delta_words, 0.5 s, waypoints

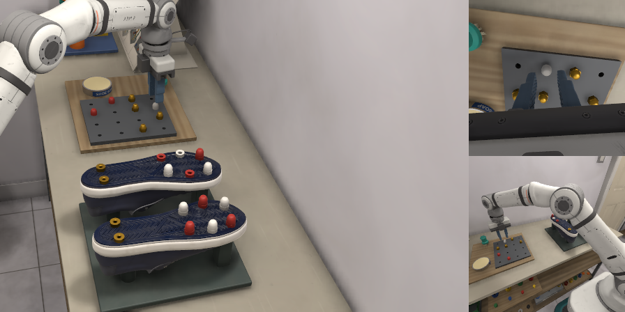R -118 818 1324, 1 100 0, 51 0 -86, 28. Base. Camera 1663, 6 60 80, 100 -10 0

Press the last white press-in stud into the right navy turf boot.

R down 25
